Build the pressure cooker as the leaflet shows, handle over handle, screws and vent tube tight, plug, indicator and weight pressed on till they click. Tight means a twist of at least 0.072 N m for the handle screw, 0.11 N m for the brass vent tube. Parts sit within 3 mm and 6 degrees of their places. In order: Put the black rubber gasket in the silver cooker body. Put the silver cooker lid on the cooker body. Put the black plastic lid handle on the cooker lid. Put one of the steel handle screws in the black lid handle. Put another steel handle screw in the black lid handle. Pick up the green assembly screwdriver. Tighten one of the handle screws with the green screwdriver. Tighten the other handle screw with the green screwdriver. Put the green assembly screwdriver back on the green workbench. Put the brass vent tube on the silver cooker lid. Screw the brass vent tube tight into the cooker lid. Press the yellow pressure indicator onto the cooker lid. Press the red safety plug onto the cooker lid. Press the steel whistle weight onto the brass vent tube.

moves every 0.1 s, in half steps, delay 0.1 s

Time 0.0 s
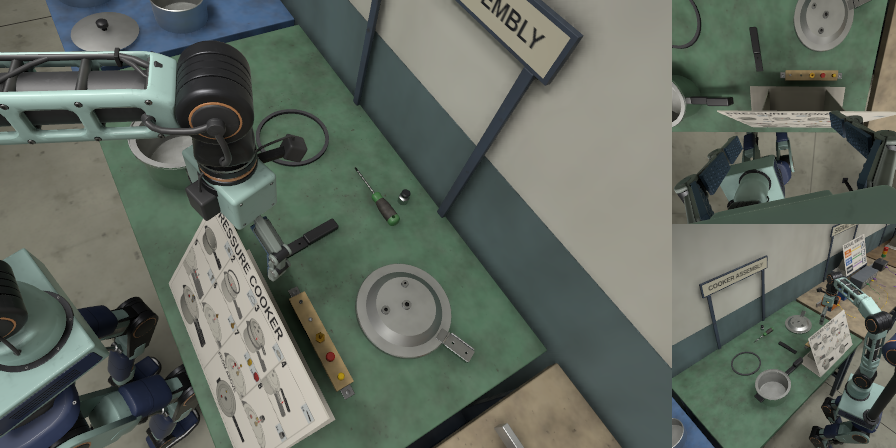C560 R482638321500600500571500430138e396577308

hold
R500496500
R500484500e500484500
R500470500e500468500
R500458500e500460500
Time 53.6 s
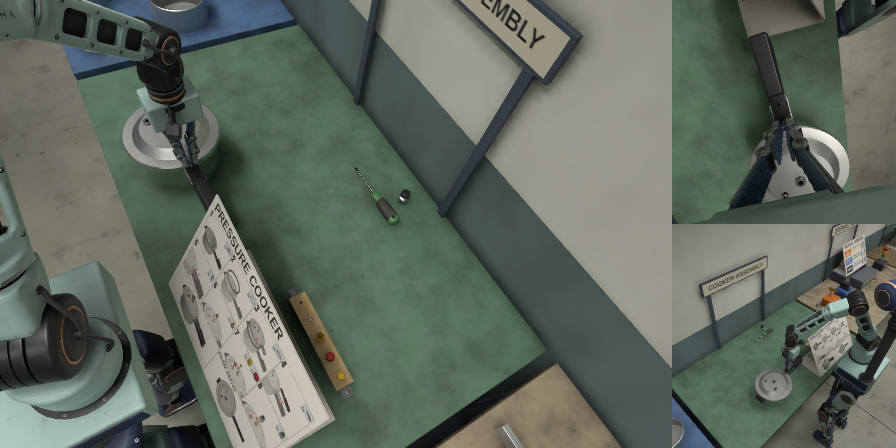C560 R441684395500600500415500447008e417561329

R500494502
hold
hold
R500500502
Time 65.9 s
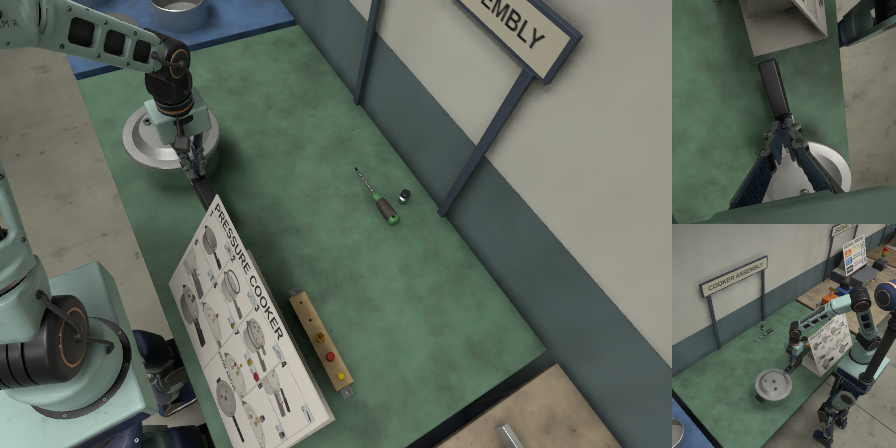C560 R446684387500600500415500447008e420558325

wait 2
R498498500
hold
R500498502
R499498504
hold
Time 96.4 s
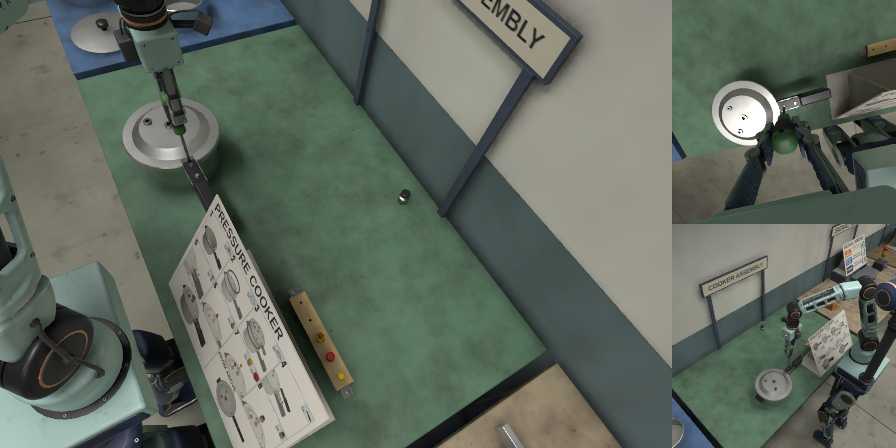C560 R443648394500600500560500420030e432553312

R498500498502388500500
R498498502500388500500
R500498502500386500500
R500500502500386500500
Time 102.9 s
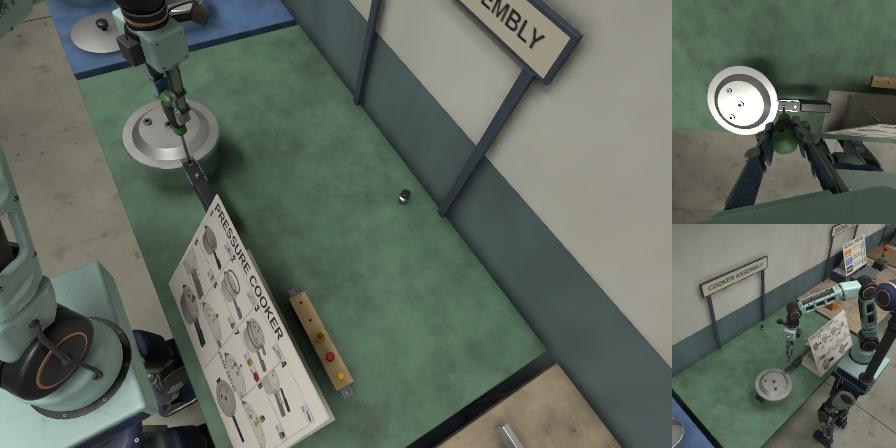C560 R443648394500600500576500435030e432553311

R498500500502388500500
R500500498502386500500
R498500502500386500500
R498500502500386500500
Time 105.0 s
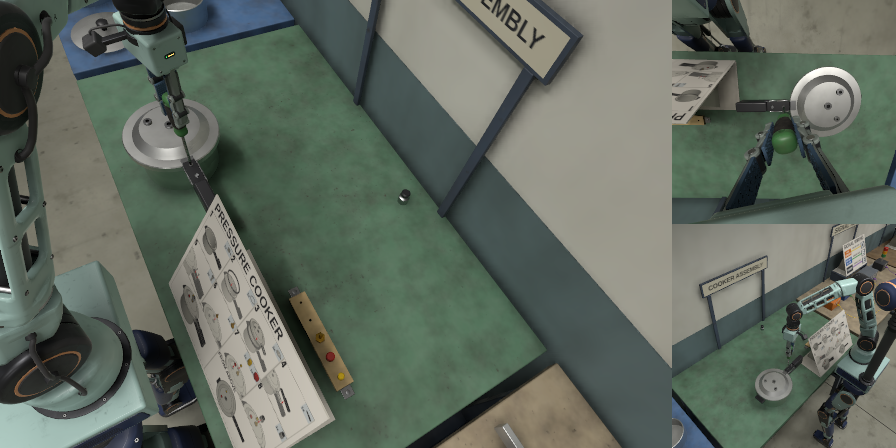C560 R442650394500600500428500570030e442554310

R500502502498540500500
R500502502498576500500
R500502502498592500500
R500502498500594500500
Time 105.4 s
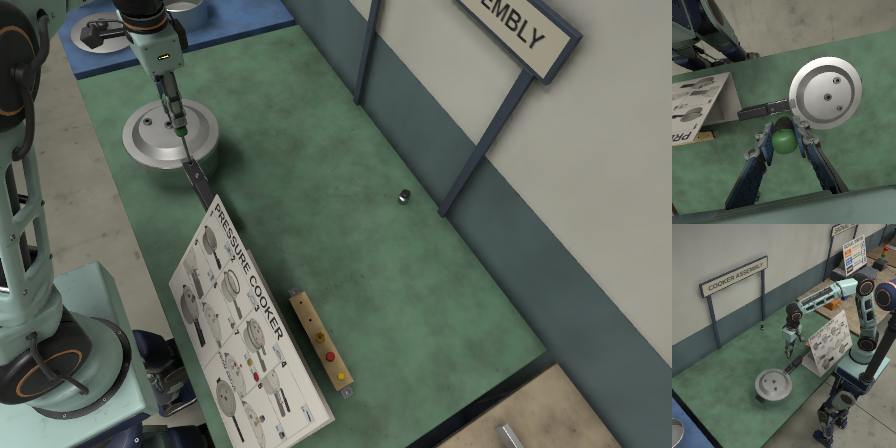C560 R442650394500600500451500587030e440554311

R500502498500594500500
R500502502498596500500
R500502502498594500500
R500502502498596500500
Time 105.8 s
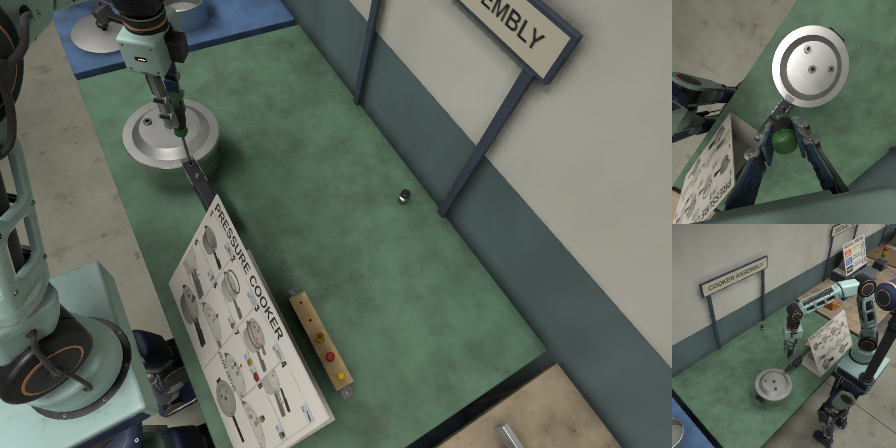C560 R442650394500600501520499598030e438554311

R502502502498594500500
R502502502498594500500
R502502498500594500500
R502502498500596500500
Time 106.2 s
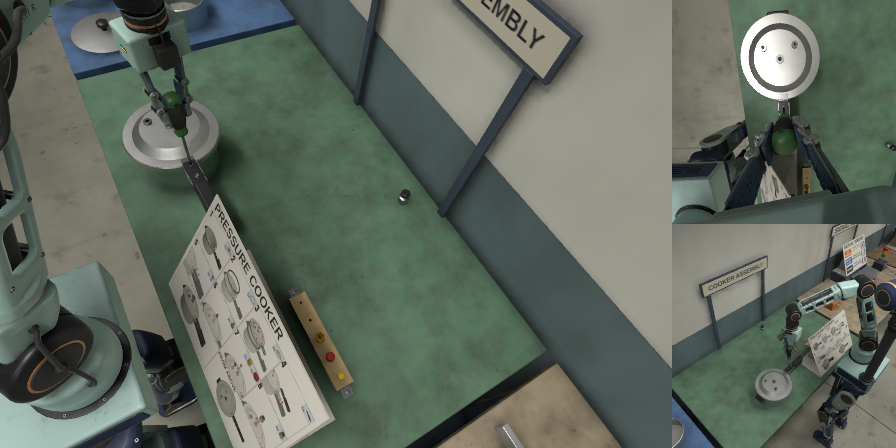C560 R442650395500600499579500561030e436554312

R500502498500594500500
R500502500498596500500
R500502500498594500500
R500502500498592500500
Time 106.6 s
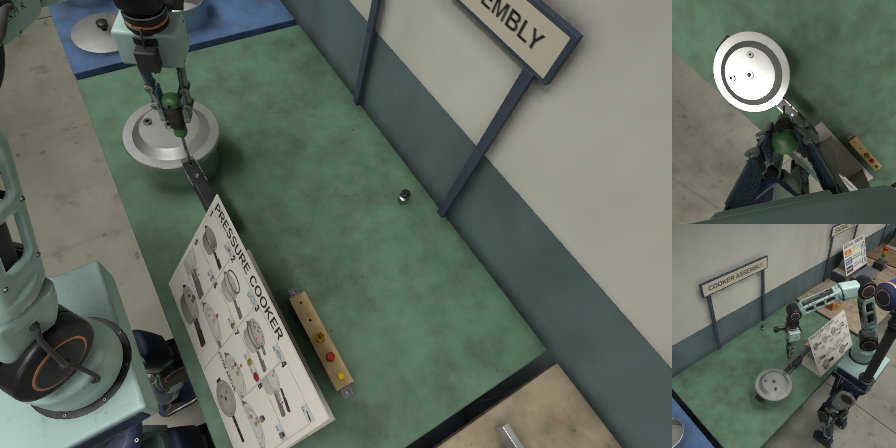C560 R442650394500600500600500492030e434553312

R500502498500594500500
R500502498500596500500
R500502498500596500500
R500502500498594500500
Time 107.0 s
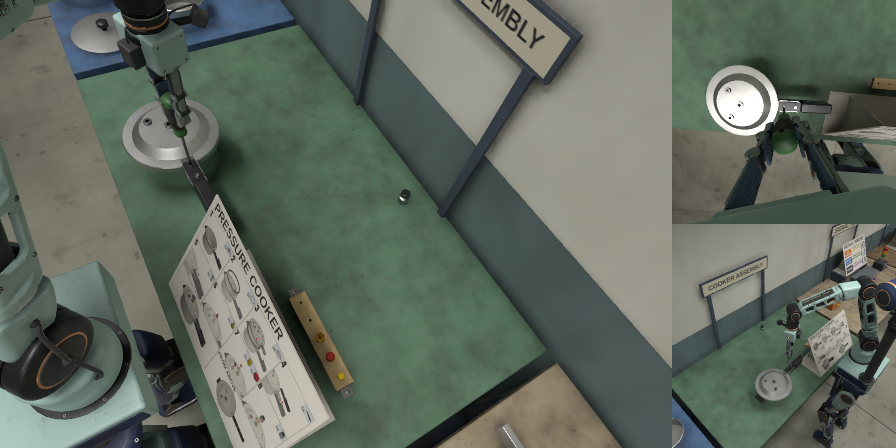C560 R442650394500600500570500429030e432553312

R500502500498594500500
R500502498500594500500
R500502498500594500500
R500500498500594500500
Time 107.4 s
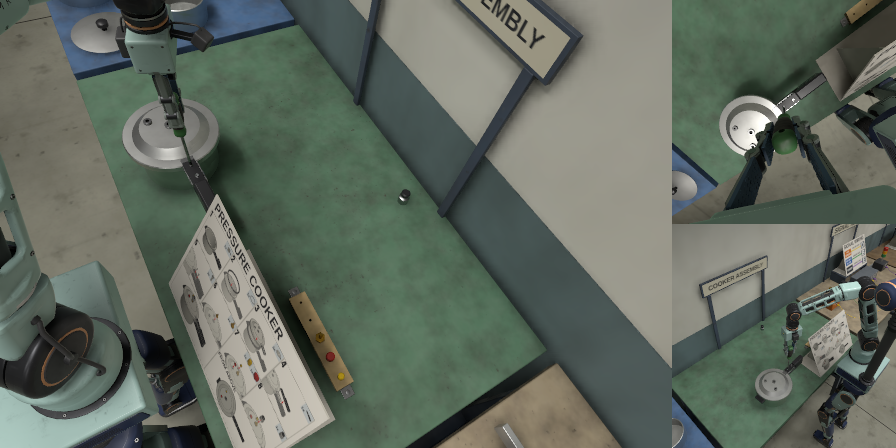C560 R442650394500600500507500400030e430553312

R500502500498594500500
R500502500498594500500
R497502497500570498500
R498502498500532498500
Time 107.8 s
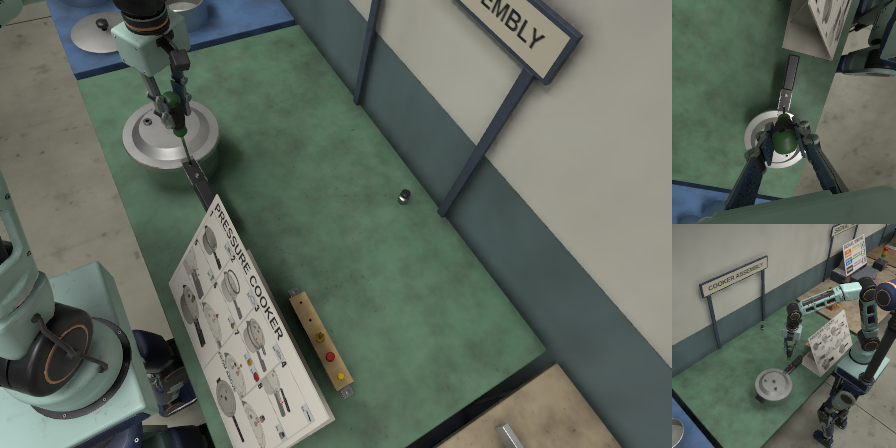C560 R442650394500600500440500420030e429553312

hold
hold
R500500500
R500494500
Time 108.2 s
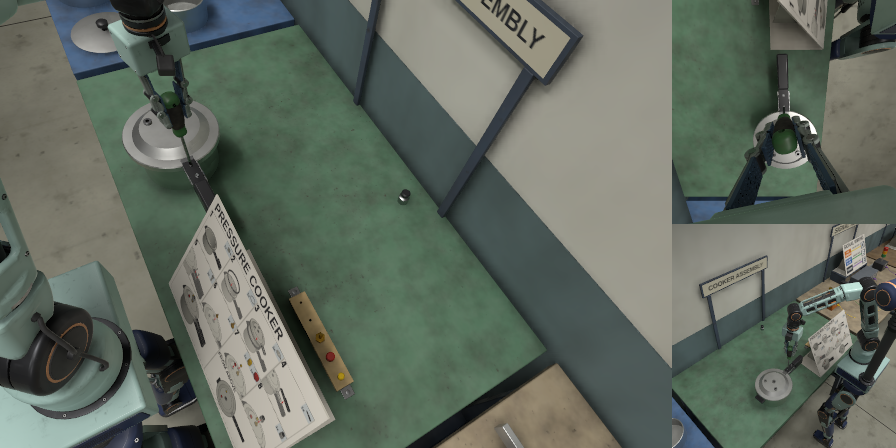C560 R442650394500600500429500430030e428553312

R500488502498492500500
R500490500500452500500
R502496502500410500500
R504500503500390502500
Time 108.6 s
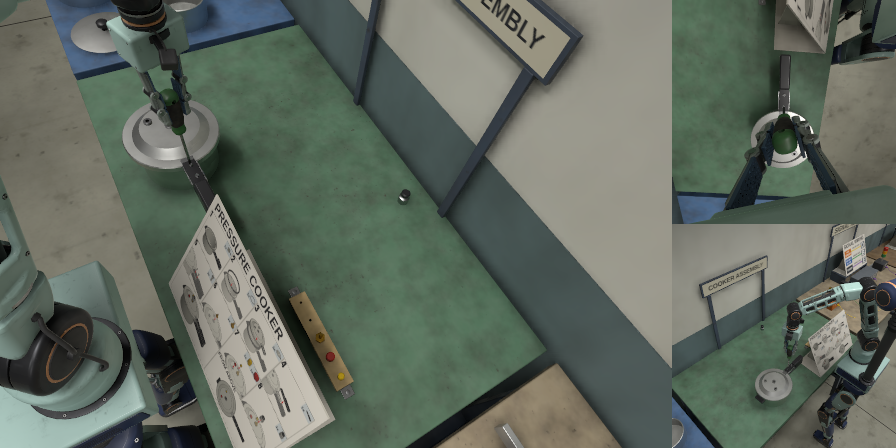C560 R442648394500600500441500420030e429553311

R502500502500386502500
R502500500502388502500
R500498500502386500500
R500498502500388500500
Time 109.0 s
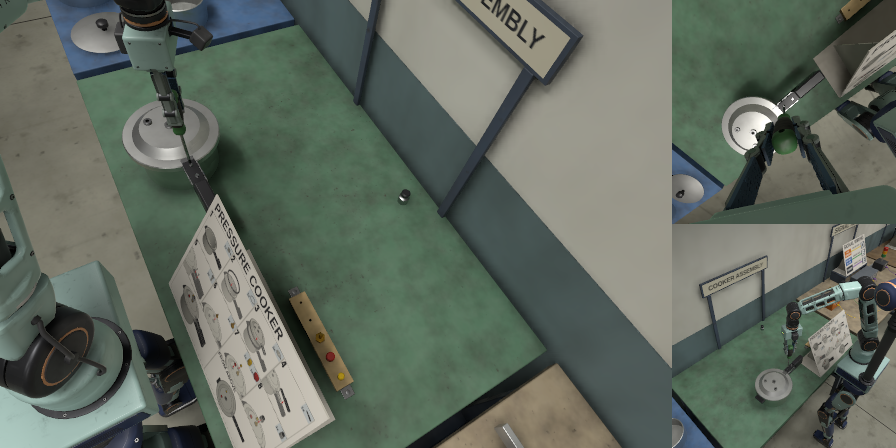C560 R443648394500600500521500402030e431553312

R500500502500388500500
R498500502500386500500
R498500498502386500500
R502500500502388502500
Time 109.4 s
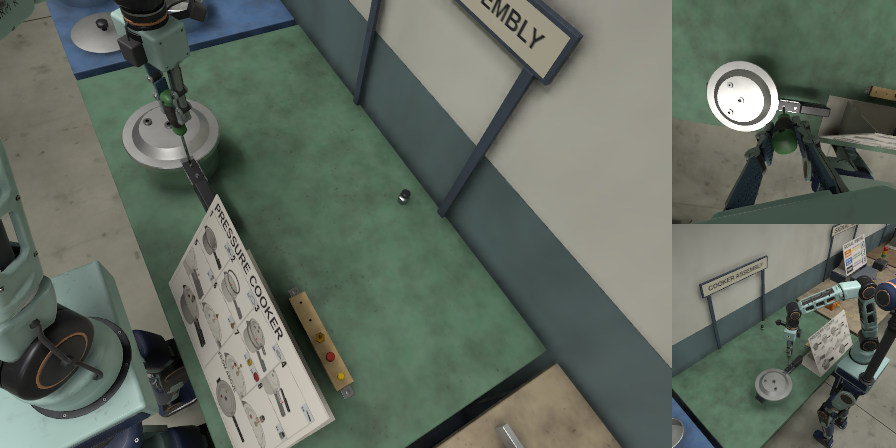C560 R442648394500600500588500452030e433553311

R502500502500388502500
R500500502500388500500
R498500502500386500500
R498498498502388500500
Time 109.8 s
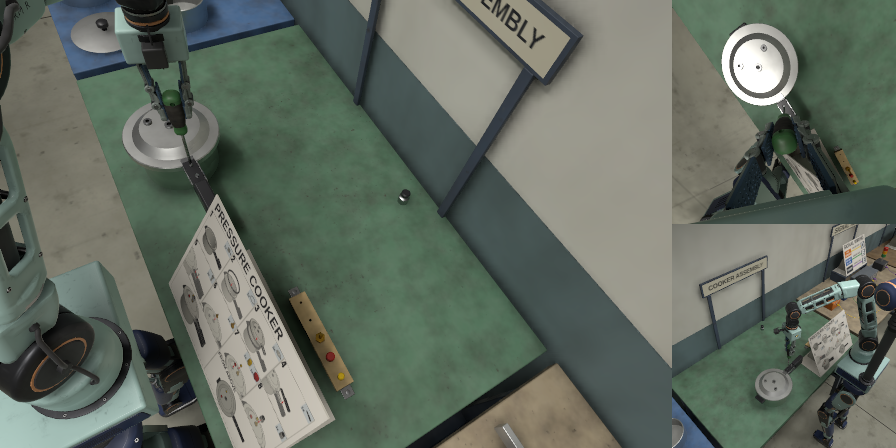C560 R443648395499600500597501525030e435553311

R498498498502386500500
R498498498502388500500
R498500500500388500500
R500502500500388500500
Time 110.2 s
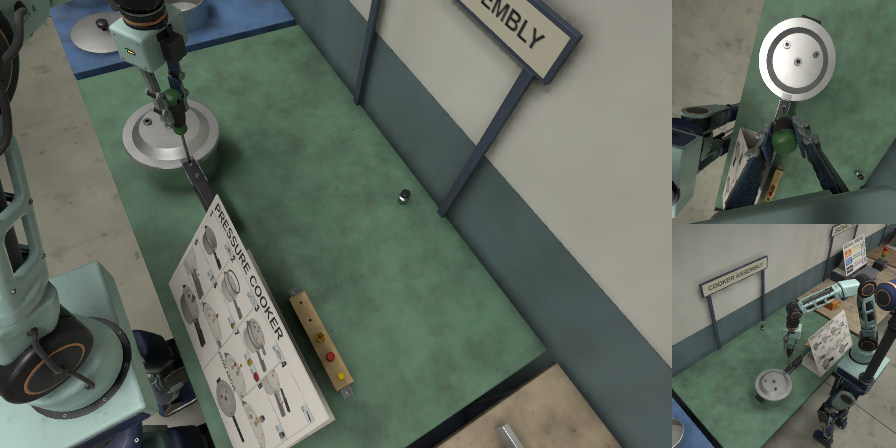C560 R442648394500600500534500594030e437553311

R498500500500386500500
R501498496502386500500
R500500498502394500500
R498506500500436500500
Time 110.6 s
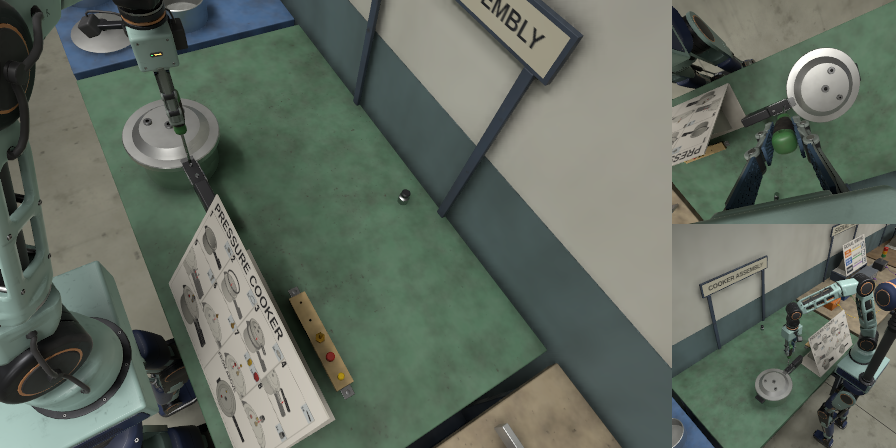C560 R442648394500600500451500587030e440554310

R500512500500476500500
hold
R500502498
hold
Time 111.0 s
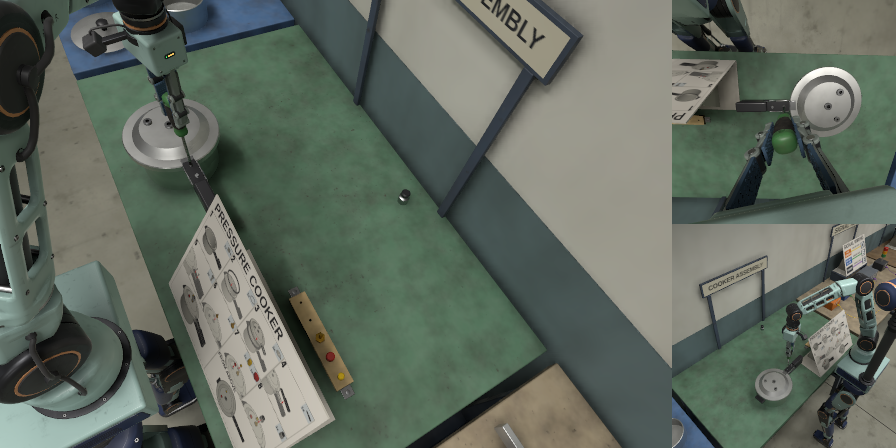C560 R442650394500600500428500569030e442554310

hold
hold
hold
R500502502498522500500
R500502502498560500500
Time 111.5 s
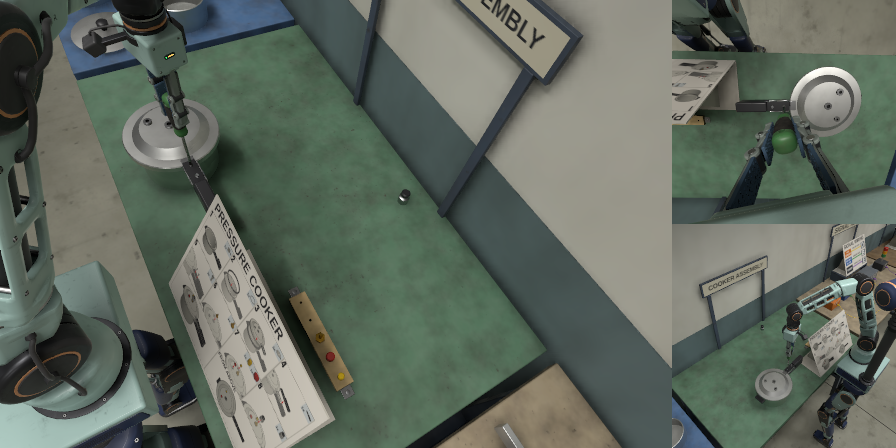C560 R442650394500600500428500569030e442554310

R500502502498586500500
R500502498500592500500
R500502498500592500500
R500502502498594500500
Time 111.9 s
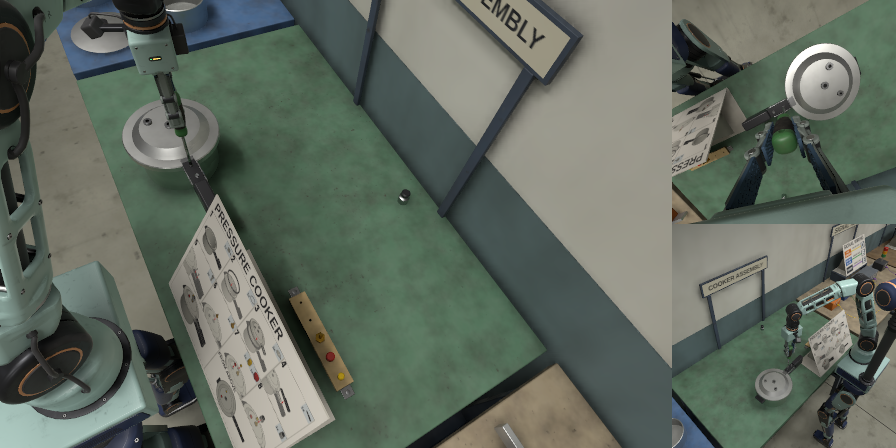C560 R442650394500600500476500597030e439554311

R501504506498596500500
R501502504498594500500
R502502500500596500500
R500502498502594498500
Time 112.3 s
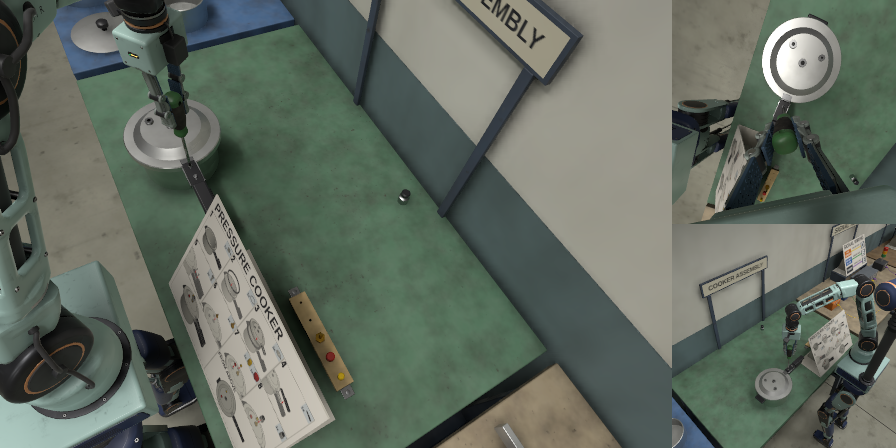C560 R442650395500600499538501593030e437554312

R500502502500594498500
R502502502500596500500
R502502502500594500500
R502502500502596500500
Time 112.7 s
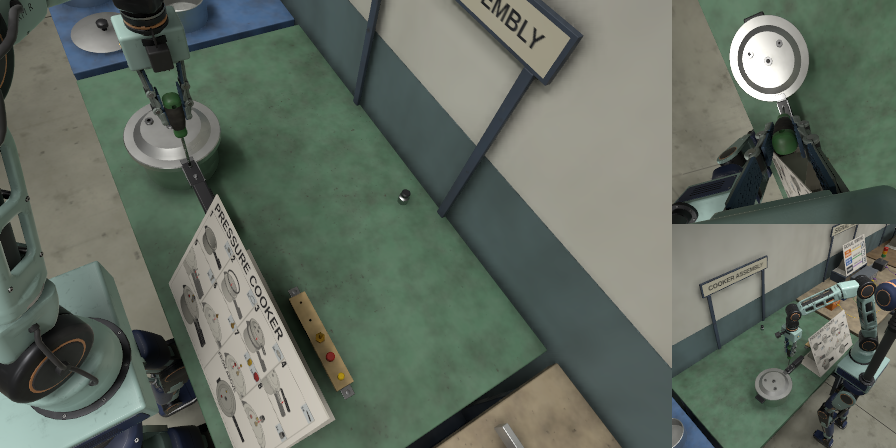C560 R442650394500600499593500538030e435554312

R500500500502596498500
R500500500502594498500
R500502500502594498500
R502502500502596500500
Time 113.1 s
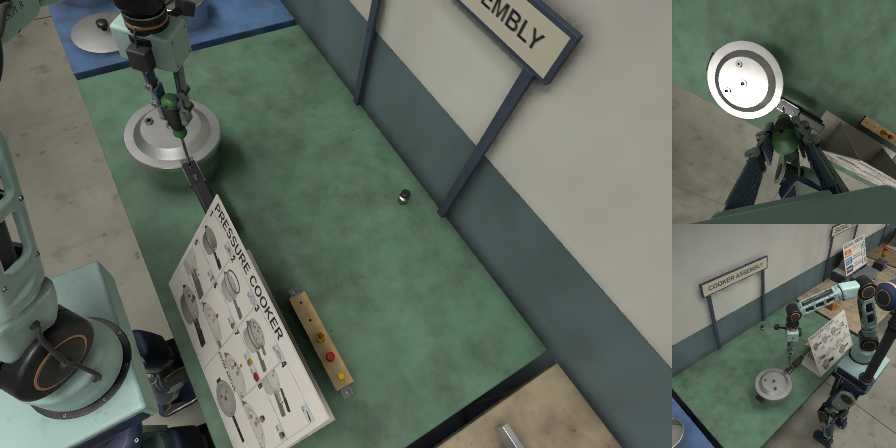C560 R442650394500600499594500467030e433553312

R502502500502594500500
R499502504500592498500
R501502504500594498500
R502502500502594498500
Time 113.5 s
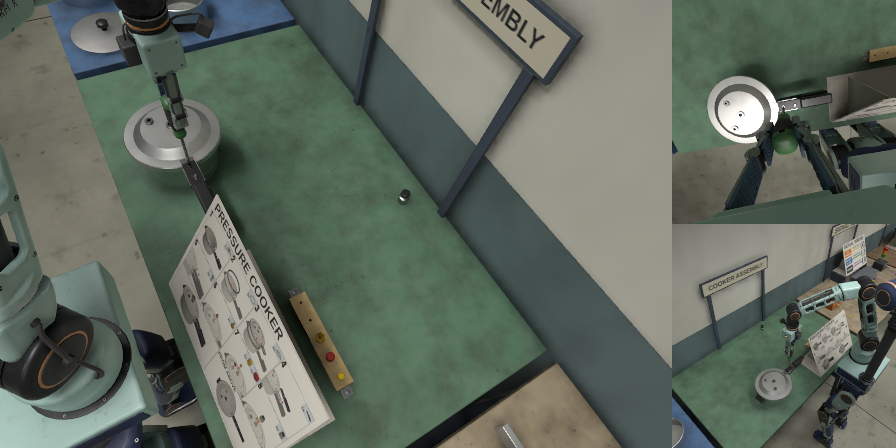C560 R442650394500600499549499413030e432553312

R502502500502594498500
R500502500503594497500
R500502500503594497500
R500502500503594496500
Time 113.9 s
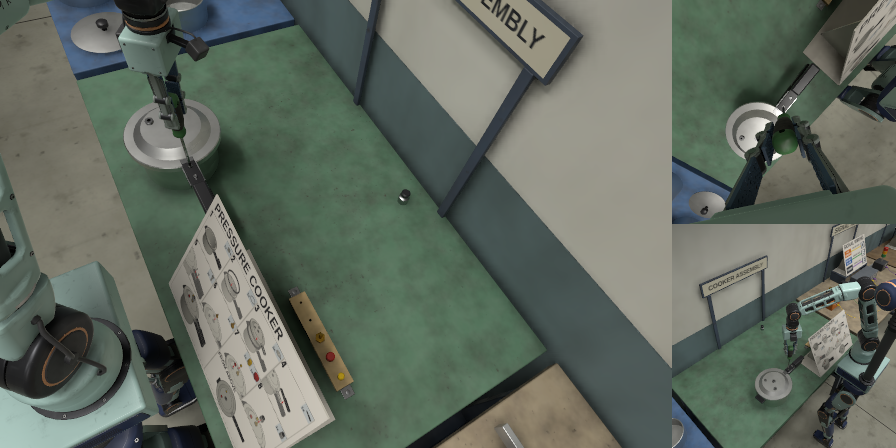C560 R442650394499600499480499402030e430553313

R503502505500586498500
R503502505500550498500
hold
R500502498505502497500
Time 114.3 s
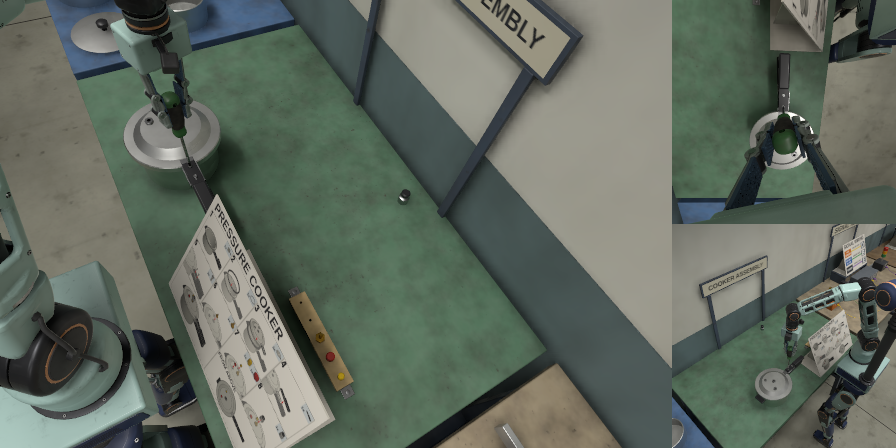C560 R442650394499600498430498429030e429553313

hold
hold
R502494500
R500488502500492498500
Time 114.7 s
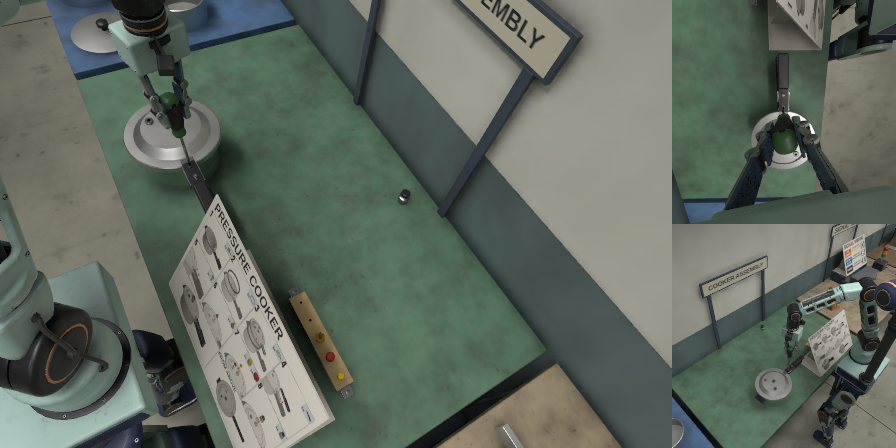C560 R442650393499600499429499430030e429553312

R500488498502452498500
R500496500500408500500
R500500500500390500500
R502500502500388502500
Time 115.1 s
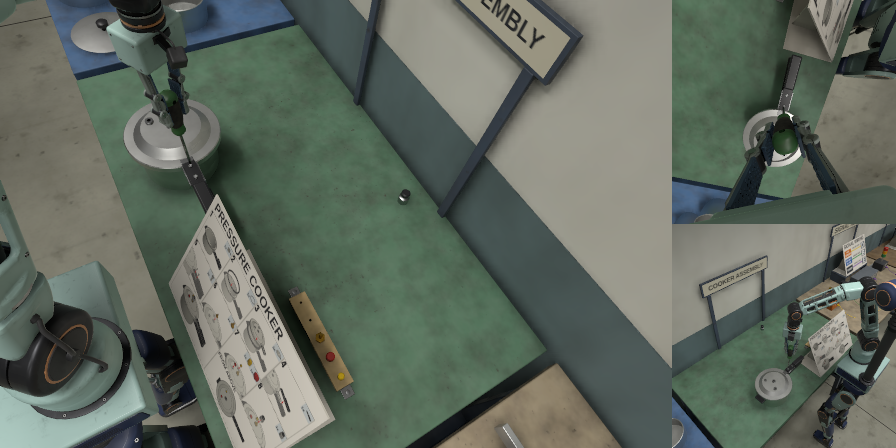C560 R442648393500600500449500414030e429553311

R502500502500388502500
R500500502500388500500
R500500498502386500500
R500500498502386500500
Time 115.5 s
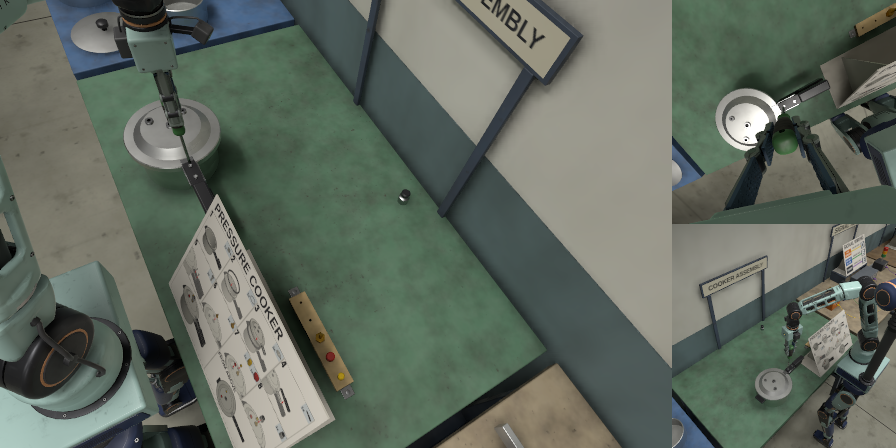C560 R442648394500600500541500409030e431553311

R502500502500386502500
R497500503498386500500
R498500502500386500500
R500498498502388500500
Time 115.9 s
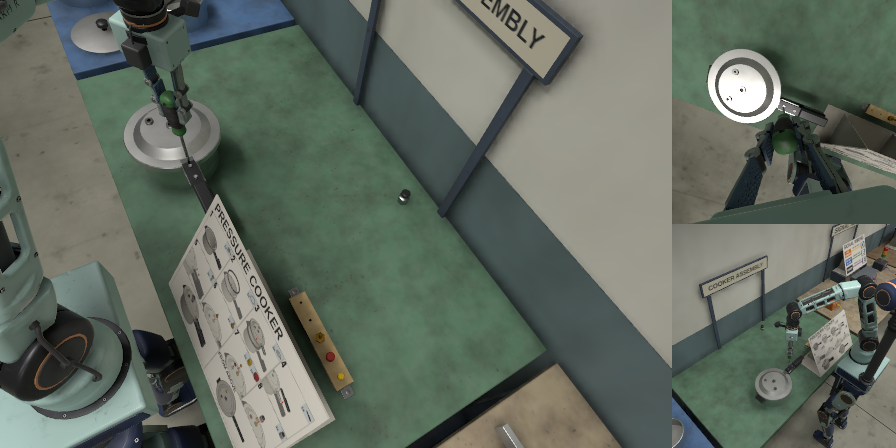C560 R442648394500600500596500472030e433553311

R502498500502386502500
R498500502500386500500
R498500502500388500500
R498500500500388500500
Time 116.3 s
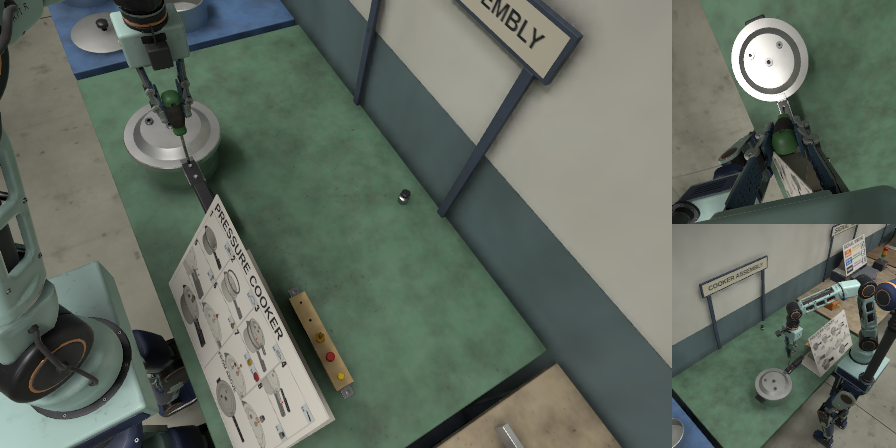C560 R442648394500600500584500555030e435553311

R501500496502388500500
R500500498502386500500
R498498500500386500500
R498500500500388500500
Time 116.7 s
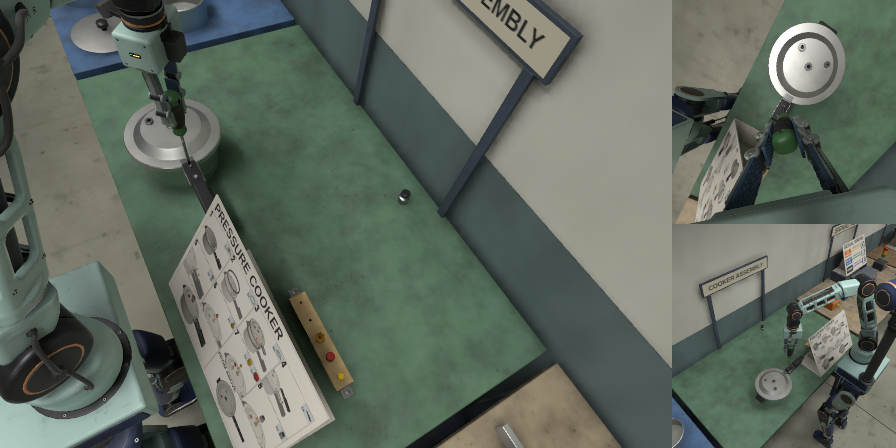C560 R442648394500600500513500599030e438553310

R500500498502386500500
R501500496502394500500
R500504500500434500500
R500510500500478500500
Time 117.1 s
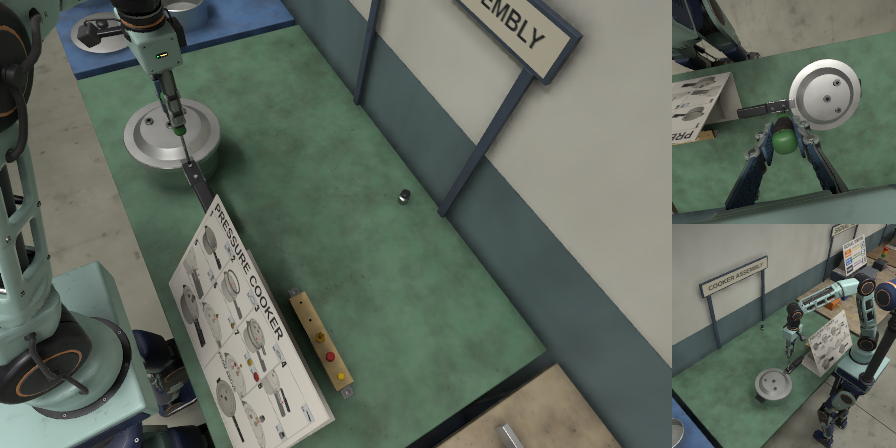C560 R442648393500600500436500577030e440554310

R500508500500496500500
R498502500
R500500500
hold
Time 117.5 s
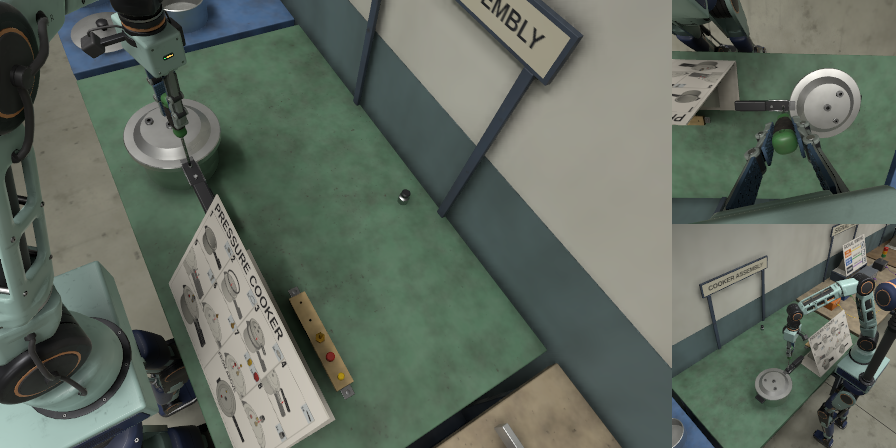C560 R442650394500600500428500570030e441554310

hold
hold
R500502498500506500500
R500504502498540500500
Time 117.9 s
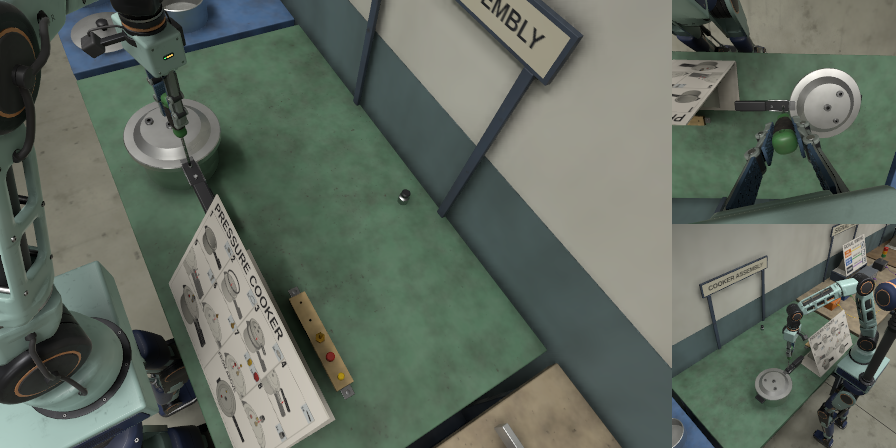C560 R442650394500600500428500570030e441554310

R500504502498576500500
R500504502498592500500
R500504498500596500500
R500502498500594500500
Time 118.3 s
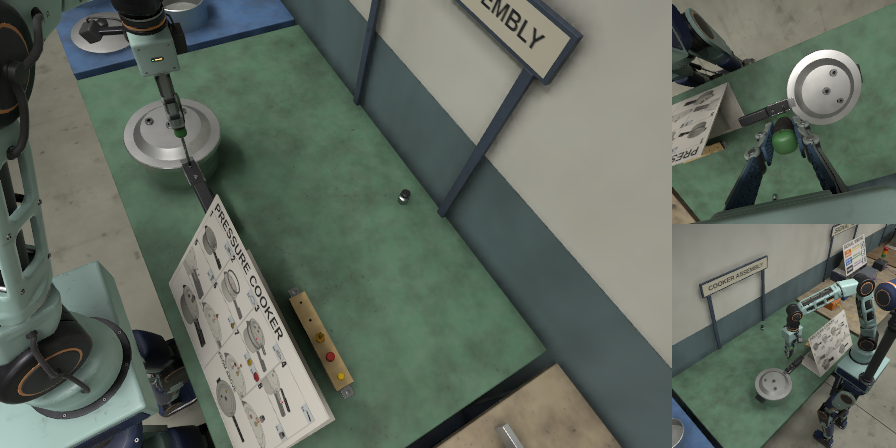C560 R442650394500600500467500595030e440554311

R500502502498594500500
R498502502498594500500
R502502502498596502500
R502502500500596502500
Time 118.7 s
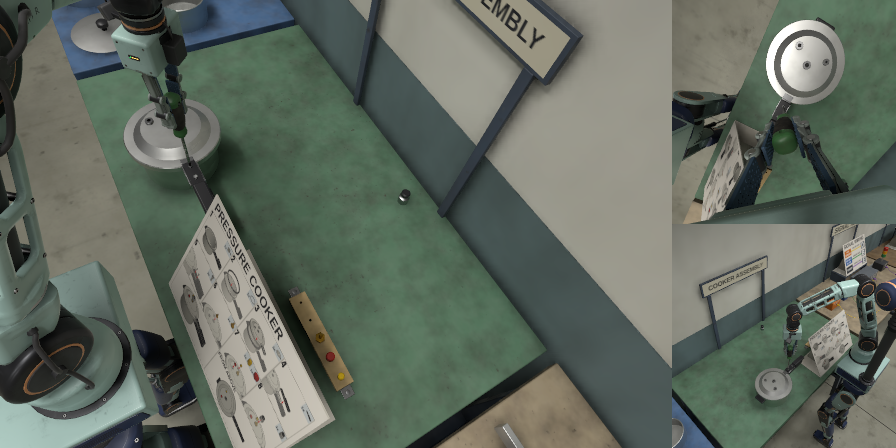C560 R442650394501600500537500593030e437554311

R498502500500594500500
R498502500500594500500
R498502500500596500500
R502502500500594502500
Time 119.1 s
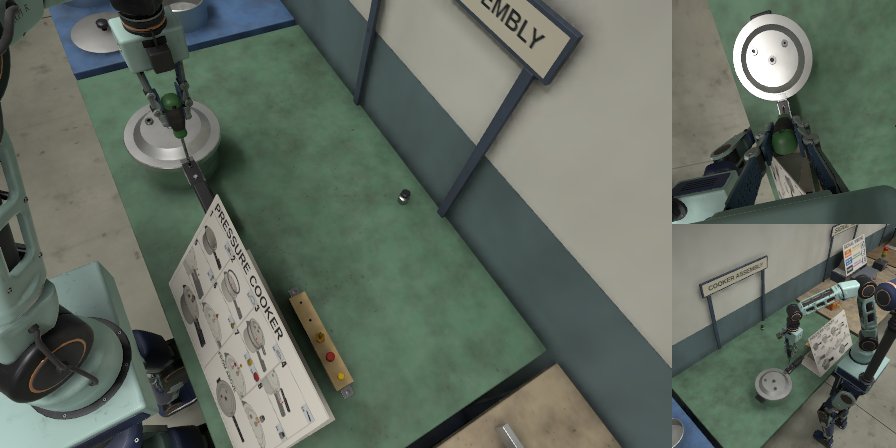C560 R442650394501600500589499545030e435553311

R502502500500594502500
R498502502500594500500
R498502500500594500500
R498502498502594500500
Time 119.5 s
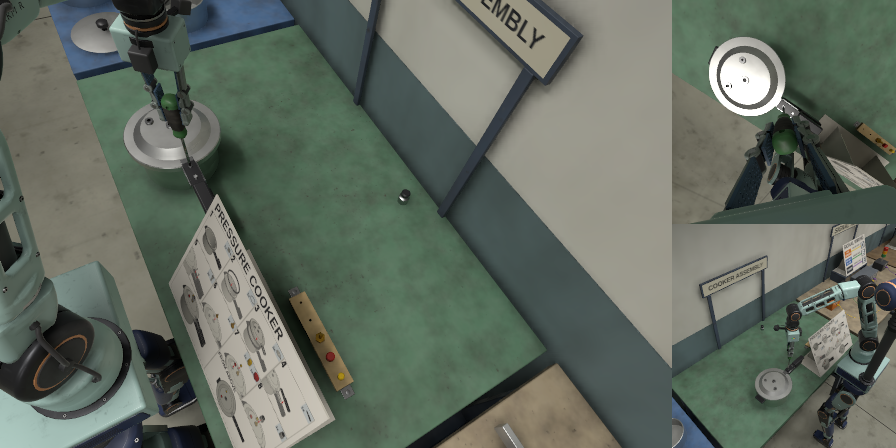C560 R442650394501600499597499475030e433553312

R500502500502594500500
R500500502500592500500
R502502502500592502500
R500502498502596500500
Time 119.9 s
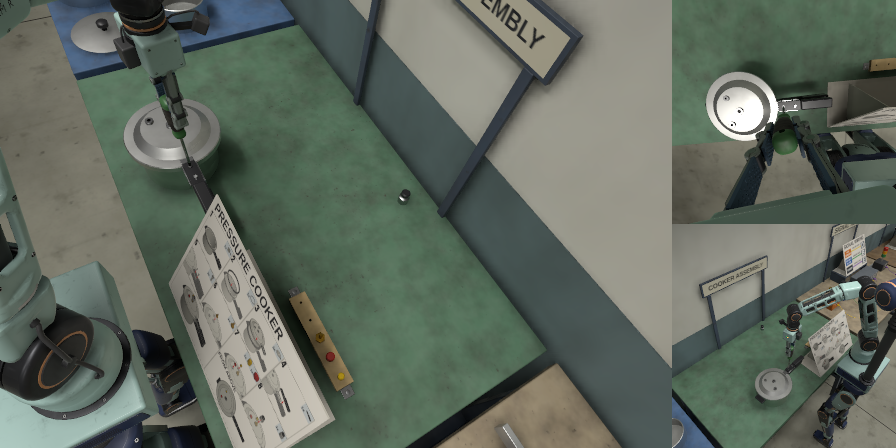C560 R442650394501600499557499418030e431553312

R498500498502596498500
R498500502500594498500
R500502502500592500500
R500502498502594500500
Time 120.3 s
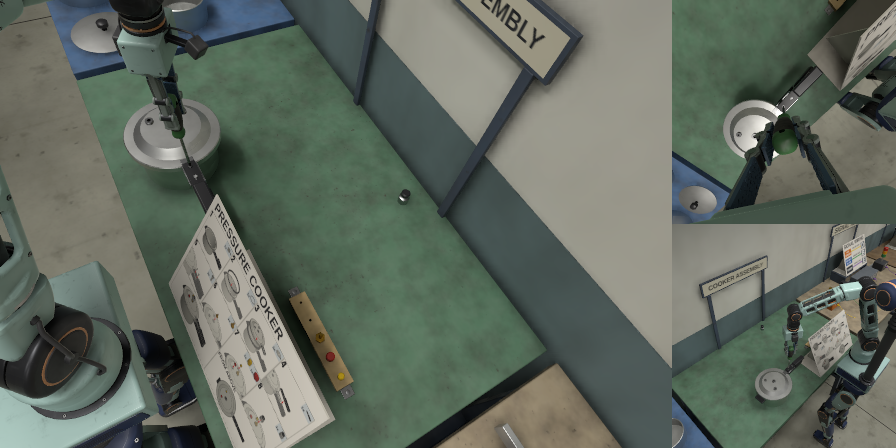C560 R442650393500600499489500401030e430553312

R498502498502594498500
R498502502500570498500
R502502500500532500500
hold
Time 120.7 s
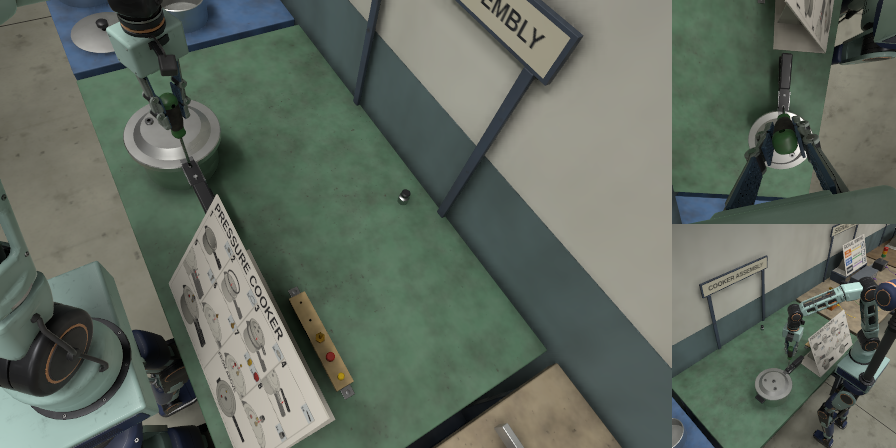C560 R441650393500600500432500427030e428553312

hold
R500500500
R500494500
R500490500500490500500
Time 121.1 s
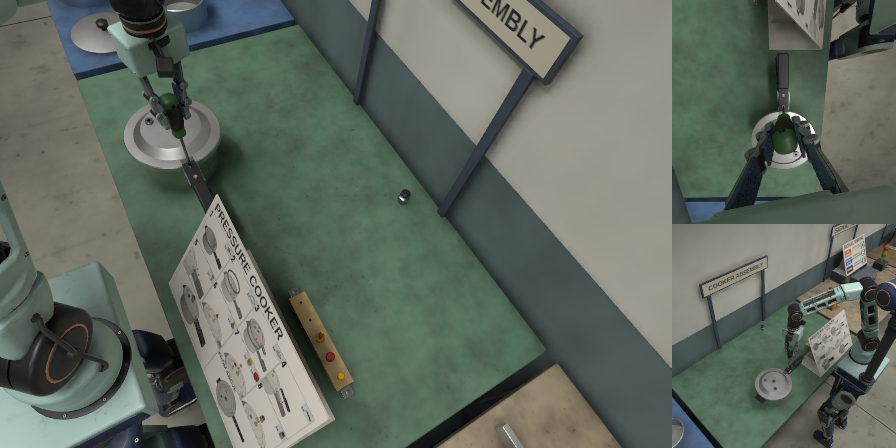C560 R442650393500600500429500430030e428553311

R502490500500452500500
R500496502500410500500
R500498502500390500500
R500500502500386500500
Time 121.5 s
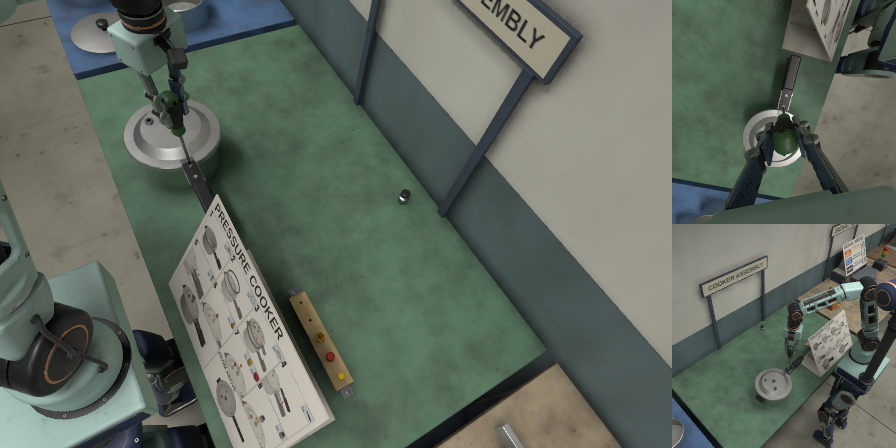C560 R442649393500600500457500409030e429552311

R500500502500388500500
R500500502500386500500
R503498503500386502500
R502498502500388502500
